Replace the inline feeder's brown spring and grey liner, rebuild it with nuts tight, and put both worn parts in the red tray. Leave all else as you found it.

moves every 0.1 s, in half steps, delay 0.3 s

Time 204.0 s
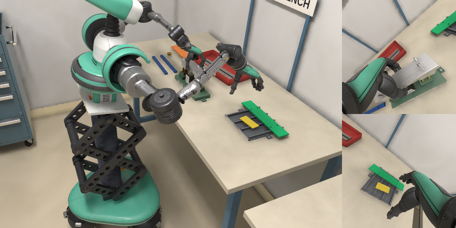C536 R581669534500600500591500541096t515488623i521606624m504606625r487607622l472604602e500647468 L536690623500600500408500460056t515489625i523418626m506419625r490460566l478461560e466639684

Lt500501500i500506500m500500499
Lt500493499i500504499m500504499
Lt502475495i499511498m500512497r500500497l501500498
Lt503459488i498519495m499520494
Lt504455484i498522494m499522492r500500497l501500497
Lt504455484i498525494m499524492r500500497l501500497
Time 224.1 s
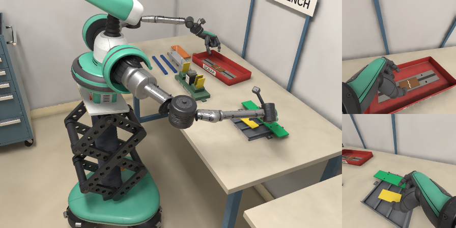C536 R601706535467577555584498554033t515513624i516580625m506543575r490540566l479539559e515663482 L568695689529584455415501447034t515487625i515420625m506456574r490459564l478460558e447652698

R500504500500500500500 L397462534527508516500r500500501l500500501
L397470534527508516500r500500501
L395476534528508517500
L395482534528510517500
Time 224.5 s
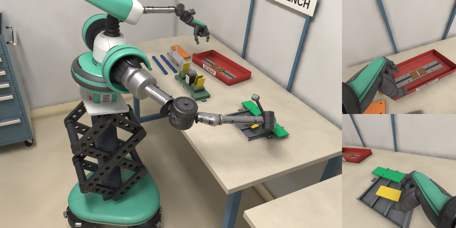C536 R601712534467577555584498554033t515513624i516580625m506543575r490540566l479539559e516665484 L549683695521593469413503450034t515487625i515420625m506456574r490460565l479460559e433646703

R500498500 L397490534528510517500
L412502528523508515500
L437512521515504512500
L462514514509502507500
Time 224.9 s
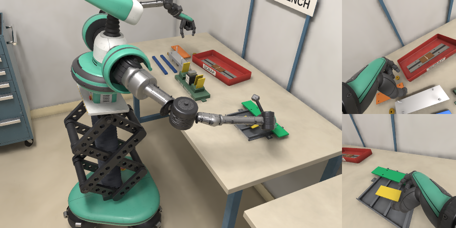C536 R601713535467577555584498554033t515513624i516580625m506543575r490540566l479539559e516666484 L527677703509599487411502455034t515487625i515420625m506456574r490460566l479461560e417644704

L483514506504502505500
L494510502
hold
hold
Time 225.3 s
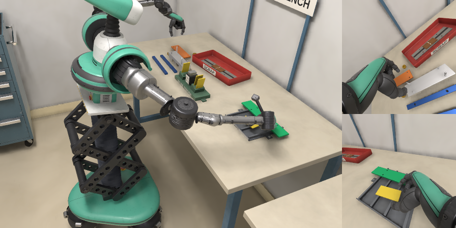C536 R601712535467577555584498554033t515513624i516580625m506543575r490540566l479539559e516666484 L513679707501600499409501459034t515487625i515420625m506456574r490460566l479460560e406646704

hold
R499496503497500497500
R498492505489502493500
R495490508481502488500
R491490512475502484500
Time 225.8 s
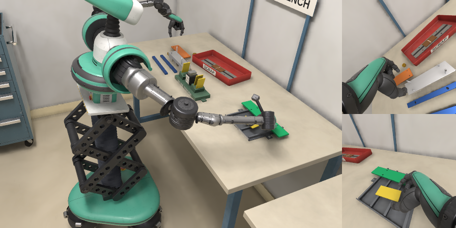C536 R601712535467577555584498554033t515513624i516580625m506543575r490540566l479539559e516666484 L512680708500600499409500459034t515487625i515420625m506456574r490460566l479460560e406646704

R490492514470502483500e483470476
R491490516470502481500
R491492516470502481500
R489494517470502481500
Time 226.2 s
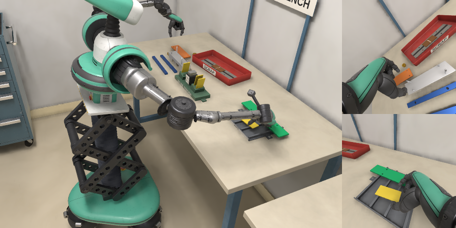C536 R601711536474585546585498553033t515513624i516580625m506543575r490540566l479539559e513662480 L512680708500600499409500459034t515487625i515420625m506456574r490460566l479460560e406646704

R491494516469502479500
R492494518469502479500
R490496514470502483500
R492498514475502484500
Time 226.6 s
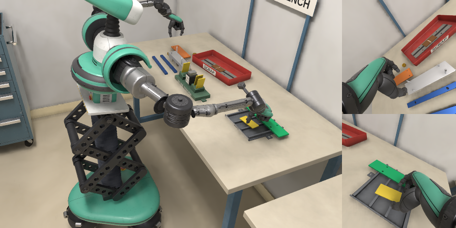C536 R599710538486596526585498552033t515513624i516580625m506543575r490540566l479539559e510658476 L512680708500600499409500459034t515487625i515420625m506456574r490460566l479460560e406646704

R496506508483500487500
R498512505489500493500
R499514503
R500512500
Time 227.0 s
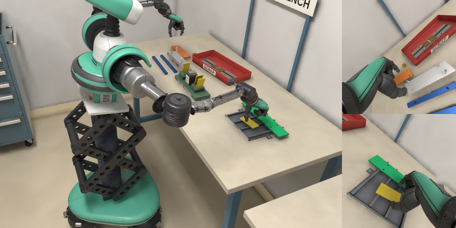C536 R598710541499600506586497552033t515513624i516580625m506543575r490540566l479539559e510656475 L512680708500600499409500459034t515487625i515420625m506456574r490460566l479460560e406646704

hold
hold
hold
hold
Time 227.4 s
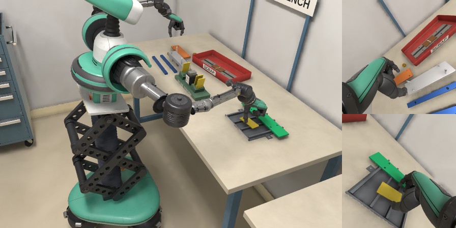C536 R598712541502600501585497552033t515513624i516580625m506543575r490540566l479539559e510657476 L512680708500600499409500459034t515487625i515420625m506456574r490460566l479460560e406646704

hold
R499502503
R498504505
R495506508
R495506508
R495508508
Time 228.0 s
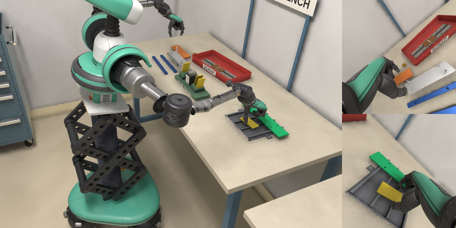C536 R598713542502600501585497552033t515513624i516580625m506543575r490540566l479539559e510657476 L512680708500600499409500459034t515487625i515420625m506456574r490460566l479460560e406646704

R496508506
R498508505
R498508505
R499510503
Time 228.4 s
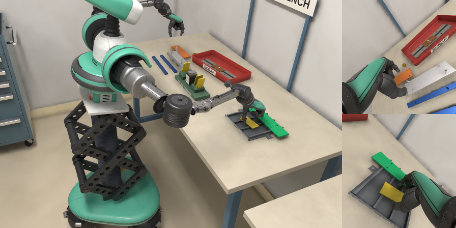C536 R597714543502600501585498552033t515513624i516580625m506543575r490540566l479539559e510657476 L512680708500600499409500459034t515487625i515420625m506456574r490460566l479460560e406646704

R500510500
R500512500
R500512500
R500512500
